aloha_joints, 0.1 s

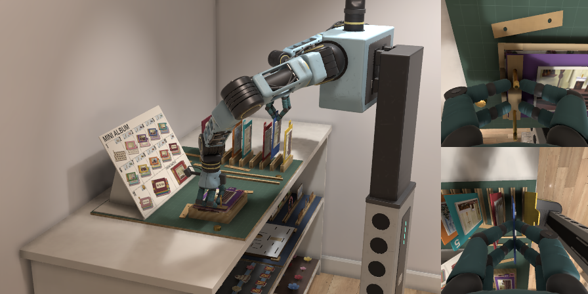R joints 90 60 -106 120 -98 76 53, 398 -212 1034, 0 1 -100, -99 -14 0, 0, tips 19 -6 130, 19 5 130, -19 5 130, -19 -6 130. L joints 69 67 -112 103 -111 50 -37, 378 330 865, 2 -3 -100, 16 -99 3, 9, tips 19 13 109, 19 -12 110, -19 -12 108, -19 13 109. Torso joints 851. Base. Camera -545 1863 1669, 48 -82 -32, -87 -50 0
[1.197, 1.178, -1.960, 1.793, -1.939, 0.868, -0.640, 0.08, 0.019, 0.013, 0.109, 0.019, -0.012, 0.110, -0.019, -0.012, 0.108, -0.019, 0.013, 0.109, 1.568, 1.043, -1.846, 2.098, -1.708, 1.327, 0.928, 0.00, 0.019, -0.006, 0.130, 0.019, 0.005, 0.130, -0.019, 0.005, 0.130, -0.019, -0.006, 0.130, 0.851, 0.000, 0.000, 0.000]

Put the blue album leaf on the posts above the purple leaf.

[1.194, 1.165, -1.964, 1.792, -1.966, 0.878, -0.612, 0.11, 0.019, 0.016, 0.109, 0.019, -0.015, 0.110, -0.019, -0.014, 0.108, -0.019, 0.016, 0.109, 1.573, 0.893, -1.811, 2.067, -1.610, 1.340, 1.080, 0.00, 0.019, 0.015, 0.116, 0.019, -0.030, 0.101, -0.019, -0.031, 0.100, -0.019, 0.030, 0.102, 0.850, 0.000, 0.000, -0.001]
